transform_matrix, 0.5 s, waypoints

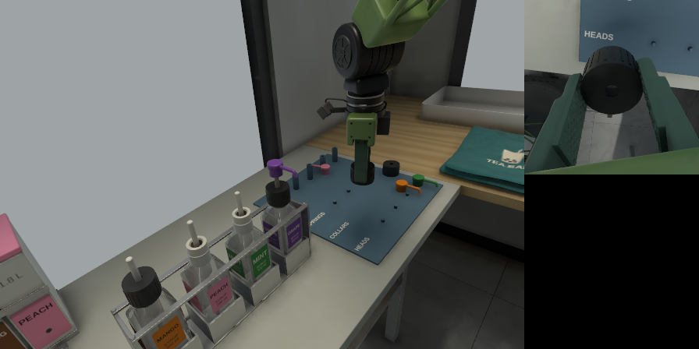R 828 -185 168, 0 0 -100, 60 -80 0, 45. Base. Camera 440 238 500, 78 -39 -49, -51 -85 -13
matrix: 0.799 0.601 0.001 0.828 0.601 -0.799 0.000 -0.185 0.000 0.001 -1.000 0.168; gripper: 0.045
base: 0.000 0.000 0.000

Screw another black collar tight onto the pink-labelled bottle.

matrix: 0.169 0.986 -0.003 0.829 0.986 -0.169 0.000 -0.099 0.000 -0.003 -1.000 0.241; gripper: 0.037
